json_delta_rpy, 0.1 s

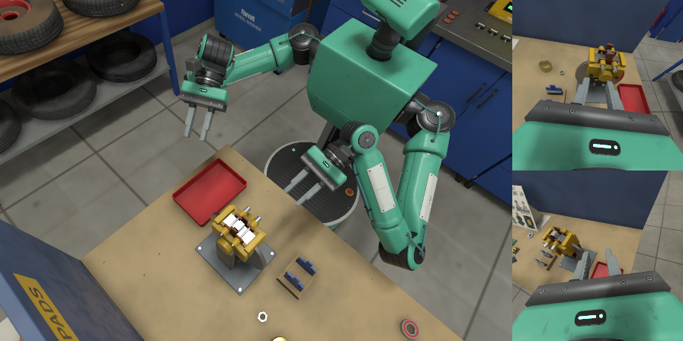R 644 -179 336, 74 40 -54, 47 -88 -1, 30. L 577 97 289, 85 -15 -51, -14 -99 5, 32. Base. Camera 902 182 909, -43 -28 -86, -66 74 9

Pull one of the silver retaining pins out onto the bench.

{"right": {"position": {"x": 5.8, "y": 5.7, "z": -2.6}, "rotation": {"roll": -0.4, "pitch": 1.0, "yaw": 0.0}}, "left": {"position": {"x": 14.2, "y": -7.4, "z": -6.9}, "rotation": {"roll": 1.0, "pitch": 0.8, "yaw": 1.6}}}
